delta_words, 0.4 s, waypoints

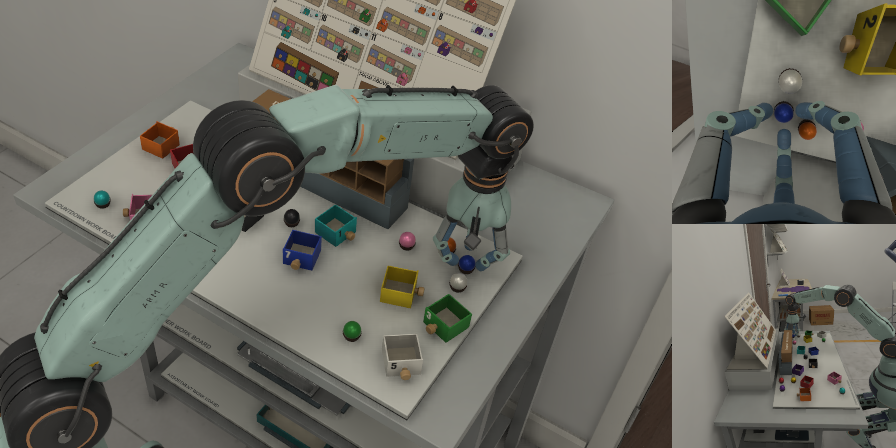R 230 884 846, 1 100 0, -72 0 70, 32, tips 0 -23 147, 21 12 147, -21 12 147. Base. Camera 1732, 2 70 72, 100 -3 0

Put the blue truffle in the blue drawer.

R down 14 close 24t500506499i496497499m504497499 B500500500
